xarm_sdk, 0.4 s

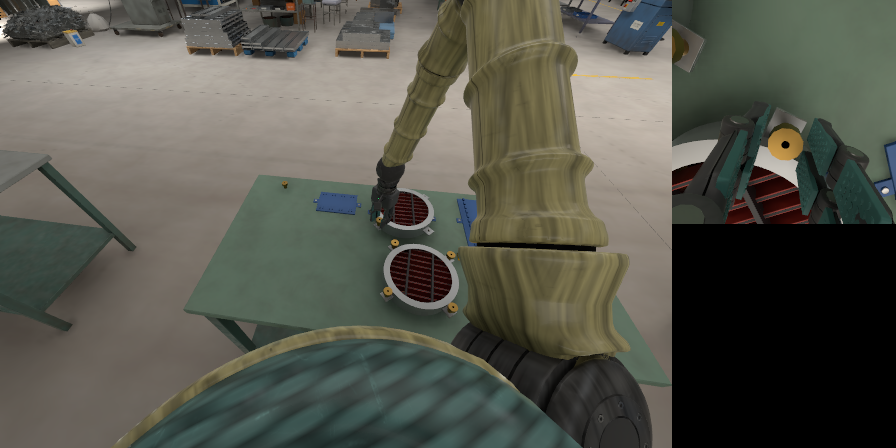R 630 -448 76, 0 0 -100, 93 36 0, 35. Base. Camera 121 -33 778, 60 -27 -76, -41 -91 0
arm.set_servo_cartesian([629.5, -447.7, 76.1, -180.0, -0.2, 110.8])
arm.set_gripper_position(264)
base.move(0.0, 0.0, 0.0)

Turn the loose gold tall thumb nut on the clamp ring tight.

arm.set_servo_cartesian([630.2, -447.4, 76.0, -180.5, -0.3, 161.2])
base.move(-0.1, 0.0, 0.0)
